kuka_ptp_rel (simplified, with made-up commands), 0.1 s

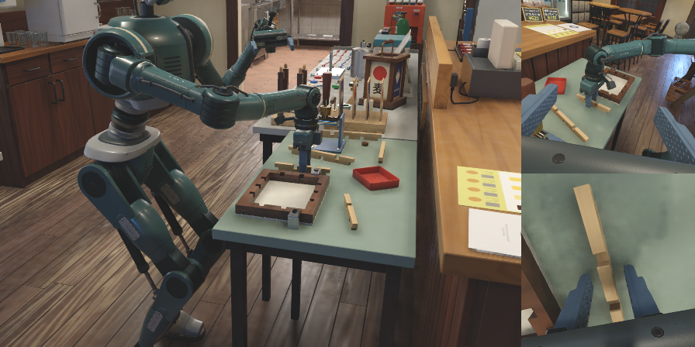R joints 75 12 -85 74 -105 87 -116, 509 -22 18, 1 -1 -100, 3 100 -1, 36. L joints 4 43 42 127 -60 87 -34, 334 275 309, 39 -90 -21, -92 -38 -8, 110. Torso joints 349. Base. Camera 766 -1381 552, -26 89 -37, 96 28 0

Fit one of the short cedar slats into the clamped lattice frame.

R: PTP_REL {A1 0.01, A2 0.01, A3 -0.10, A4 0.19, A5 -0.21, A6 -0.03, A7 0.21}
R: GRIP(0.3)
